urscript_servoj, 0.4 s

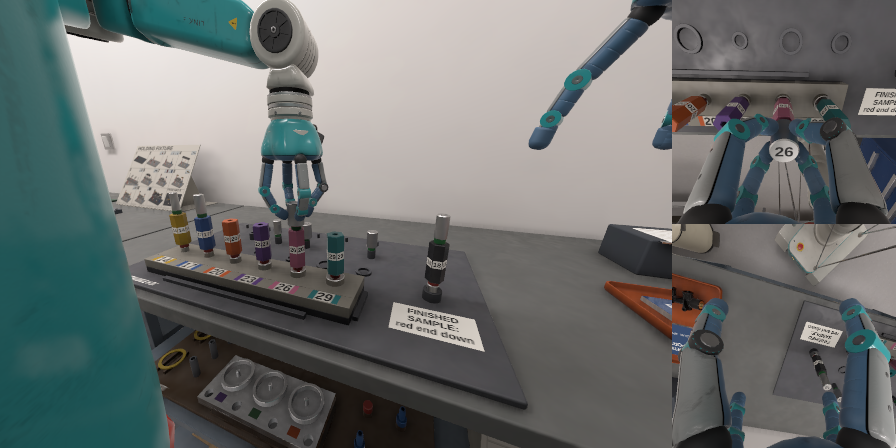R joints 105 19 -67 77 102 -98 -8, 417 45 1094, 0 0 -100, 0 100 0, 126, tips 0 -73 123, 72 0 123, 0 72 123, -72 0 123. L joints 102 102 -102 137 -78 75 36, 304 367 996, -1 -1 -100, 97 -24 0, 21, tips 0 16 122, 16 0 122, 0 -18 122, -18 0 122. Torso joints 442. Base. Head 50 18. Camera 137 72 1080, 61 73 -30, 77 -64 0
servoj([1.8345, 0.3324, -1.1693, 1.3483, 1.7828, -1.7180, -0.1470]) # right
rq_move(0) # right
set_thumb([0.000, -0.073, 0.123]) # right
set_index([0.072, 0.000, 0.123]) # right
set_middle([0.000, 0.072, 0.123]) # right
set_ring([-0.072, 0.000, 0.123]) # right
servoj([1.7811, 1.7750, -1.7734, 2.3833, -1.3697, 1.3065, 0.6361]) # left
rq_move(213) # left
set_thumb([0.000, 0.016, 0.122]) # left
set_index([0.016, 0.000, 0.122]) # left
set_middle([0.000, -0.018, 0.122]) # left
set_ring([-0.018, 0.000, 0.122]) # left
set_torso([0.442])
set_base([0.000, 0.000, 0.0000])
set_head([0.8725, 0.3057])

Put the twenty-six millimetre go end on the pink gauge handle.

servoj([1.7822, 1.7774, -1.7724, 2.3818, -1.3672, 1.3090, 0.6323]) # left
rq_move(193) # left
set_thumb([0.000, 0.022, 0.122]) # left
set_index([0.022, 0.000, 0.123]) # left
set_middle([0.000, -0.024, 0.122]) # left
set_ring([-0.023, 0.000, 0.122]) # left
set_base([0.000, 0.000, -0.0001])
